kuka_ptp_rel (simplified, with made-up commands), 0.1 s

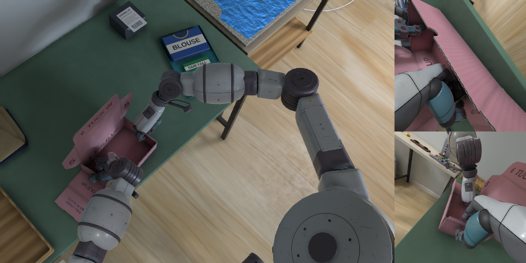R joints 100 41 -88 84 113 -53 -58, 760 -90 56, 1 7 -100, 4 100 7, 0, tips 23 49 148, 24 76 152, 9 54 86. L joints 91 37 -86 101 27 -72 -10, 793 153 16, 46 66 -60, -48 75 46, 1, tips 23 -36 136, 29 -59 131, 9 -56 79. Torso joints 450. Base. Camera 312 320 1509, 20 -35 -91, -71 -70 11

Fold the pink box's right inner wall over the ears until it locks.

R: PTP_REL {A1 -0.72, A2 -0.62, A3 1.18, A4 -1.53, A5 1.67, A6 -1.91, A7 -3.74}
R: SET_thumb({thumb_x 0.3, thumb_y 4.4, thumb_z -1.5})
R: SET_index({index_x 0.4, index_y -3.7, index_z -1.3})
R: SET_middle({middle_x 0.0, middle_y 0.0, middle_z -1.4})
L: GRIP(0.0)
